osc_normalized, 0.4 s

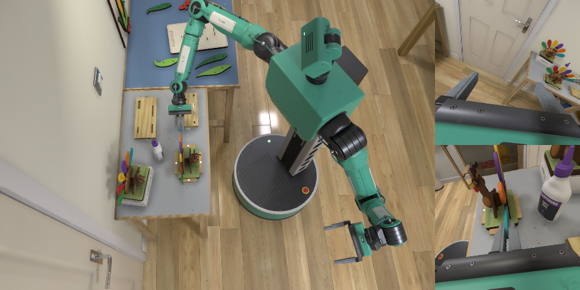R 502 -305 109, 41 74 -53, 88 -48 0, 5. L 319 520 403, 82 -35 -45, -29 -94 19, 110. Base. Camera 776 442 1734, -22 -33 -92, -85 53 1

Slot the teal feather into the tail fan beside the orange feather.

[0.027, 0.049, -0.031, 0.000, 0.000, 0.000, 0.99, 0.000, 0.000, 0.000, 0.000, 0.000, 0.000, -1.00, 0.000, 0.000, 0.000]
